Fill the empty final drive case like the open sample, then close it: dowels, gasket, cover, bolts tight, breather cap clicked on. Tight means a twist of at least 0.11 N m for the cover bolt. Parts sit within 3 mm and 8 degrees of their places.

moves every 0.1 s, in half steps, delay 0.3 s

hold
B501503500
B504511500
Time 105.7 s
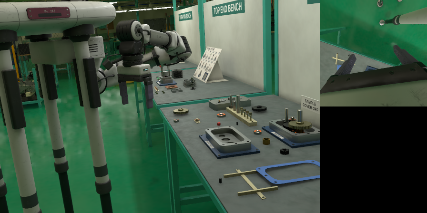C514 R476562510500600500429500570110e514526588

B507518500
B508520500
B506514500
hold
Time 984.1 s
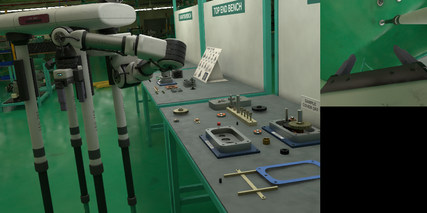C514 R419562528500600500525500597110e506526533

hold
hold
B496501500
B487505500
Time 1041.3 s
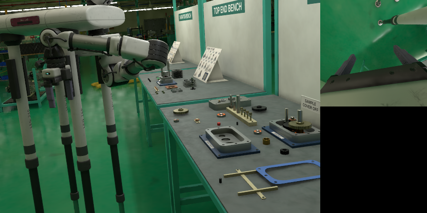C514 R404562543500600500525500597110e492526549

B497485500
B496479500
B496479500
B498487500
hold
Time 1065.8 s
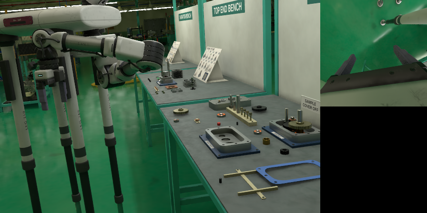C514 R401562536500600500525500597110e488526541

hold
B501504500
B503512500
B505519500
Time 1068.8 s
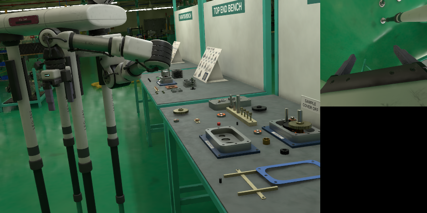C514 R408562532500600500525500597110e495526538

B504513500
hold
hold
hold
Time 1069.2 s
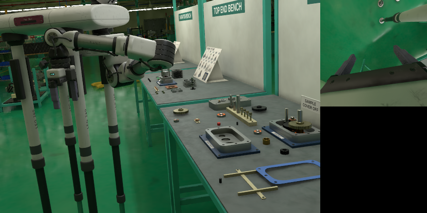C514 R411562538500600500525500597110e498526543

hold
hold
hold
B499500500
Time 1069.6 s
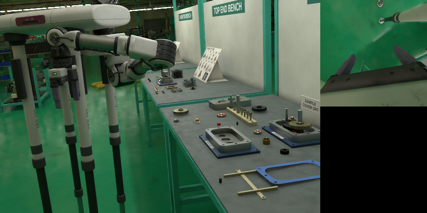C514 R412562539500600500525500597110e499526544

B493503500
B483506500
B478508500
B484505500
hold
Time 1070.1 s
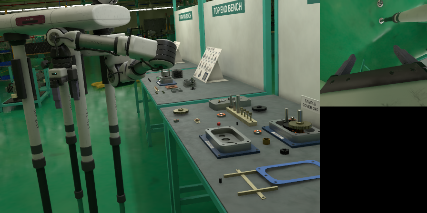C514 R411562539500600500525500597110e498526545

hold
hold
hold
hold
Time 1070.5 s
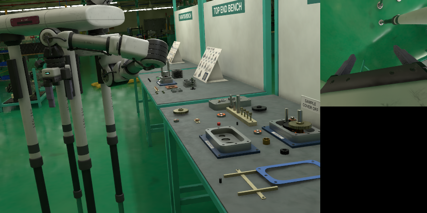C514 R405562543500600500525500597110e492526548

hold
hold
hold
B500499500
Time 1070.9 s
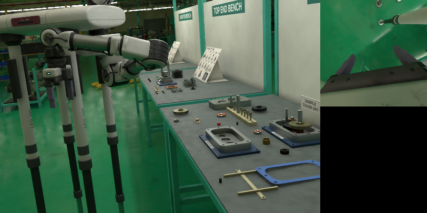C514 R405562543500600500525500597110e492526548

B498494500
B496486500
B494481500
B495483500
B497491500
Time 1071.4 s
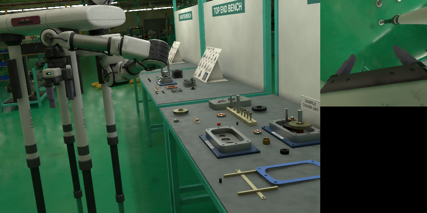C514 R405562542500600500525500597110e491526546

hold
hold
hold
hold
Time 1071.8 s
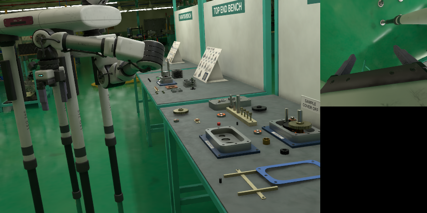C514 R401562536500600500525500597110e488526542

hold
hold
B503501500
B513506500
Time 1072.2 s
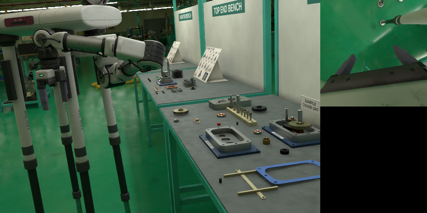C514 R401562537500600500525500597110e489526542

B523511500
B526512500
B517508500
hold
hold
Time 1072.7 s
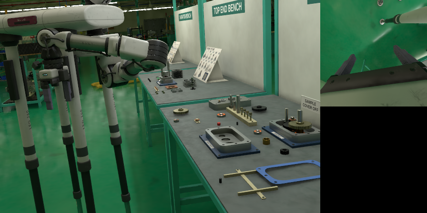C514 R408562538500600500525500597110e497526543

hold
hold
hold
hold
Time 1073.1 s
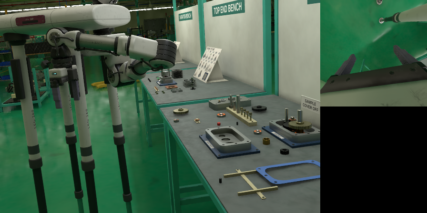C514 R411562538500600500526500597110e498526544

hold
hold
B499500500
B492503500
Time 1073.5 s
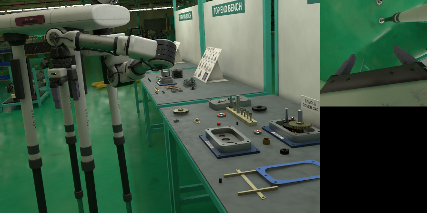C514 R411562538500600500525500597110e498526544

B482507500
B478508500
B485505500
hold
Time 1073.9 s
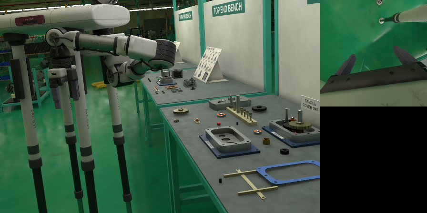C514 R411562539500600500525500597110e497526544

hold
hold
hold
hold
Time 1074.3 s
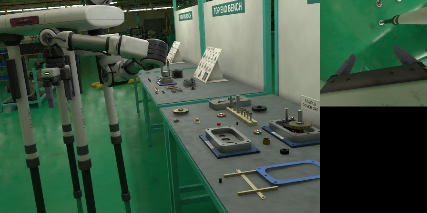C514 R404562543501600500525500597110e492526548

hold
hold
hold
B500499500
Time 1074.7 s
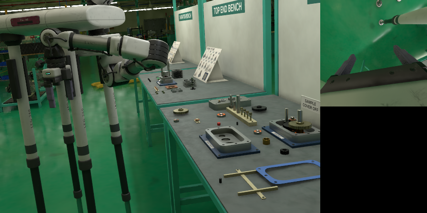C514 R405562543500600500525500597110e492526548

B498493500
B495485500
B493481500
B494483500
hold
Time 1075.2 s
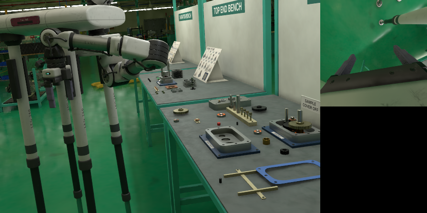C514 R405562542500600500525500597110e492526547

hold
hold
hold
hold
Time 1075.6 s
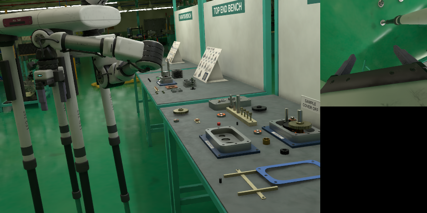C514 R400562536500600500525500597110e488526541

hold
hold
B504502500
B514507500
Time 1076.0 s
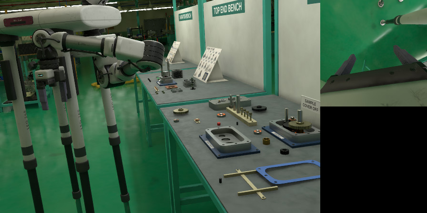C514 R401562536500600500525500597110e488526542

B524512500
B526513500
B518509500
hold
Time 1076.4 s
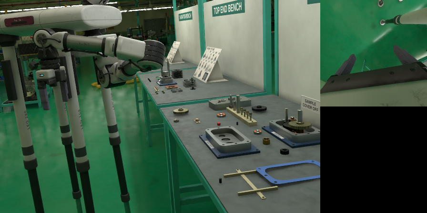C514 R403562537501600500525500597110e491526542

hold
hold
hold
hold
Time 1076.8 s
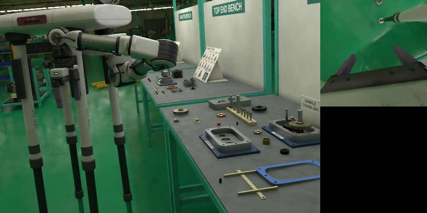C514 R412562539500600500525500597110e499526544

hold
hold
B495501500
B486504500
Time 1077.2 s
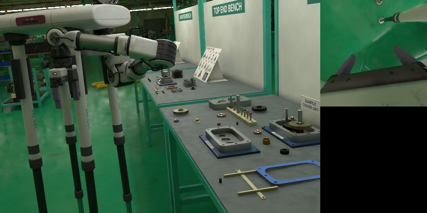C514 R412562539500600500525500597110e499526544

B477507500
B478507500
hold
hold
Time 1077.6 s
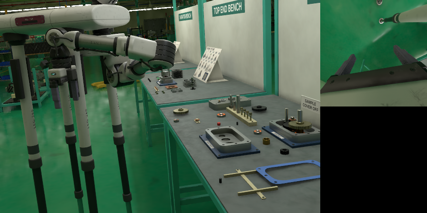C514 R408562540500600500525500597110e494526547

hold
hold
hold
hold
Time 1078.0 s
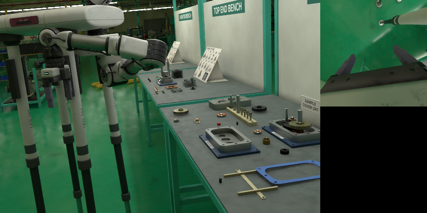C514 R404562543500600500525500597110e492526548

hold
hold
hold
B500497500
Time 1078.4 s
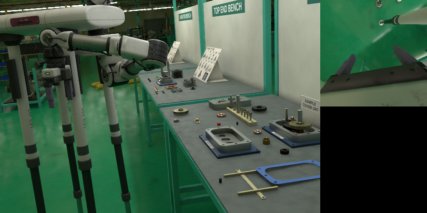C514 R404562543500600500525500597110e492526548

B499489500
B497482500
B496479500
B497483500
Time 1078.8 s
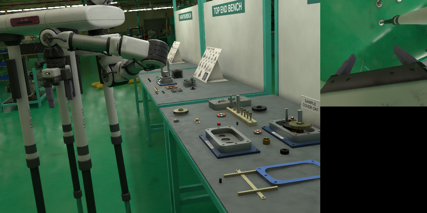C514 R404562542500600500525500597110e491526547

hold
hold
hold
hold
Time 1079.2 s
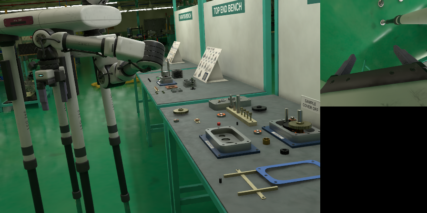C514 R401562535500600500525500597110e488526540

hold
hold
hold
B501501500
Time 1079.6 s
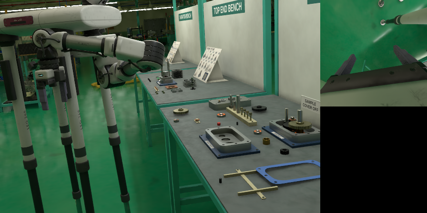C514 R401562535500600500525500597110e488526541

B508506500
B518512500
B523515500
B518512500
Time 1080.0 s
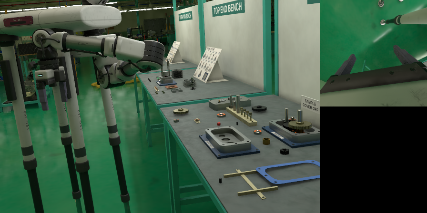C514 R401562535500600500525500597110e490526541

hold
hold
hold
hold
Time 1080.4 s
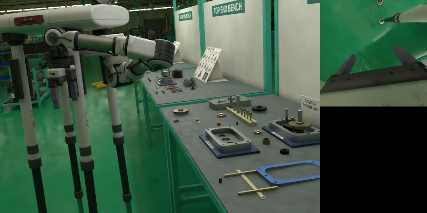C514 R411562539500600500525500597110e497526544

hold
hold
hold
hold
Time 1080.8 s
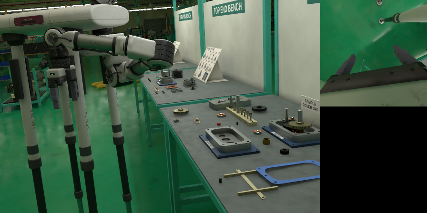C514 R410562538500600500525500597110e497526544

B499500500
B494496500
B485491500
B480488500
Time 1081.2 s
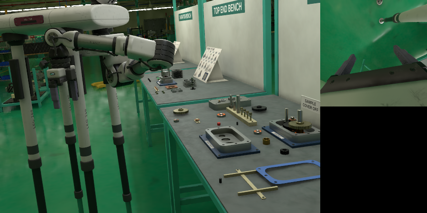C514 R410562538500600500525500597110e497526544

B484490500
hold
hold
hold
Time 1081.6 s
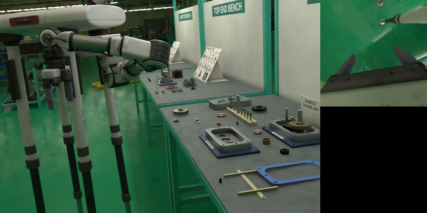C514 R403562536500600500525500597110e490526542

hold
hold
hold
hold
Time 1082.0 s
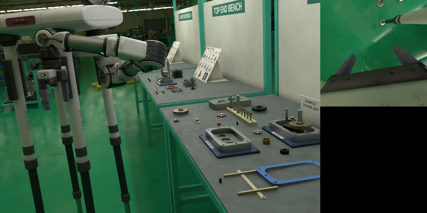C514 R403562536500600500525500597110e490526542

hold
B501500500
B507503500
B516507500
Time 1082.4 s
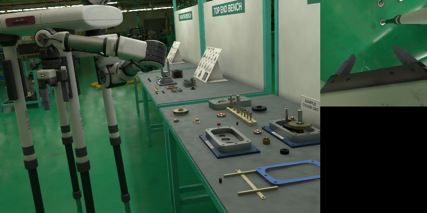C514 R402562536500600500525500597110e490526542

B521510500
B517508500
hold
hold
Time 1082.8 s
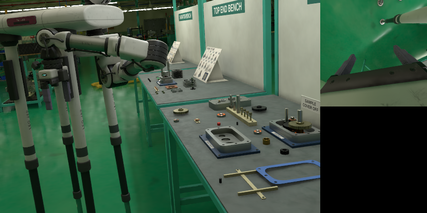C514 R407562537500600500525500597110e496526542

hold
hold
hold
hold
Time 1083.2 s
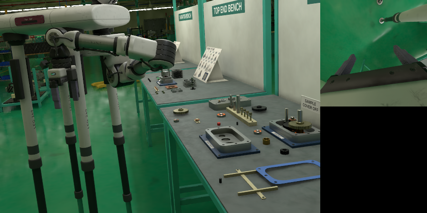C514 R411562537500600500525500597110e498526543

hold
B497501500
B489505500
B481509500
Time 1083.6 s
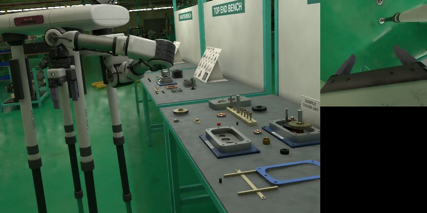C514 R410562537500600500525500597110e498526543

B481509500
B489505500
hold
hold
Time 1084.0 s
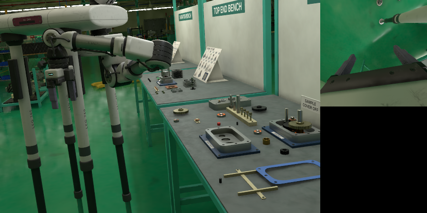C514 R406562541500600500525500597110e492526547

hold
hold
hold
hold
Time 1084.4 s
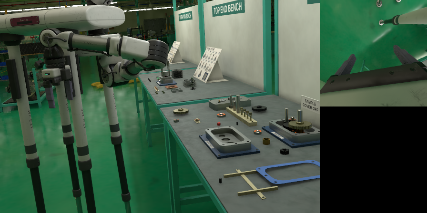C514 R405562542500600500525500597110e492526548

B502497500
B506490500
B510481500
B513476500
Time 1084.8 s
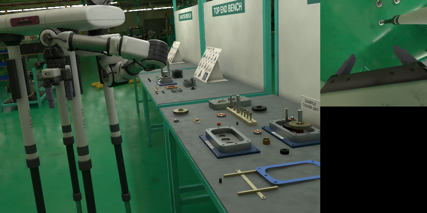C514 R405562542500600500525500597110e492526548

B512478500
B507487500
hold
hold
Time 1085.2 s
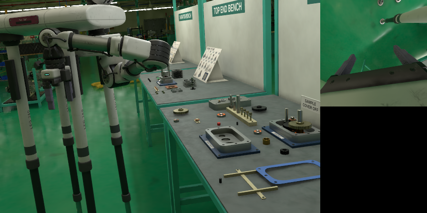C514 R406562535500600500525500597110e494526540

hold
hold
hold
hold
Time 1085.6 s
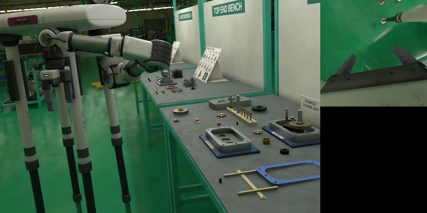C514 R407562531500600500525500597110e494526537

B500501500
B501506500
B502514500
B503520500
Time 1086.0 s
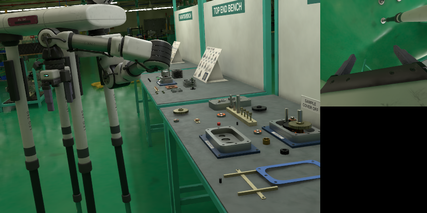C514 R407562531500600500525500597110e494526537

B503520500
B502512500
hold
hold
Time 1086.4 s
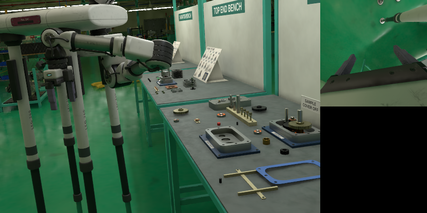C514 R410562537500600500525500597110e497526543

hold
hold
hold
hold
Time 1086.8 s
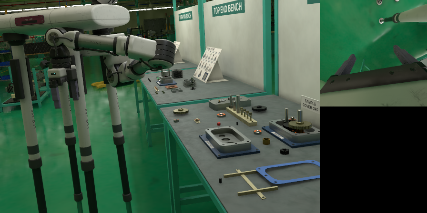C514 R410562539500600500525500597110e498526544

B500499500
B499494500
B499485500
B499480500
B499482500
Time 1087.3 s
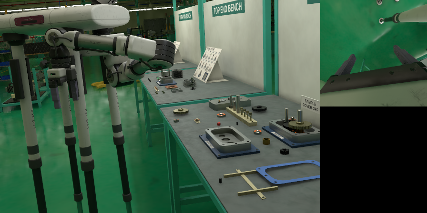C514 R410562538500600500525500597110e497526543

B499490500
hold
hold
hold
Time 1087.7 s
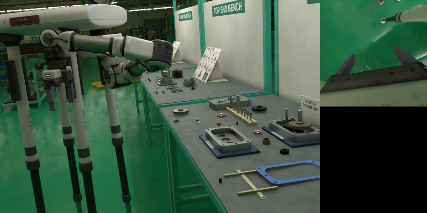C514 R408562531500600500525500597110e495526536

hold
hold
hold
B500504500
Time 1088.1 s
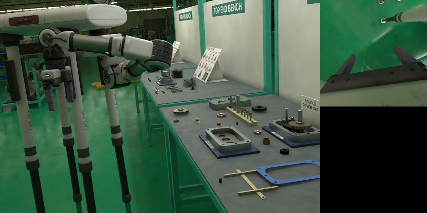C514 R408562531500600500525500597110e495526537

B501512500
B502519500
B503520500
B502513500
hold
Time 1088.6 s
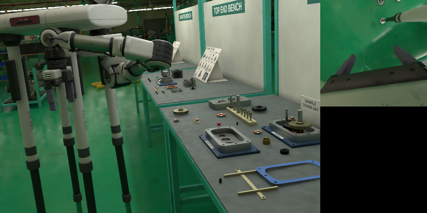C514 R409562535500600500525500597110e497526541

hold
hold
hold
hold
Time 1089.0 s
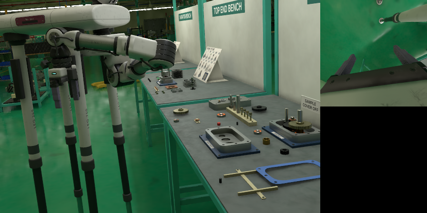C514 R411562539500600500525500597110e498526544

hold
B499501500
B492505500
B482509500
B478511500
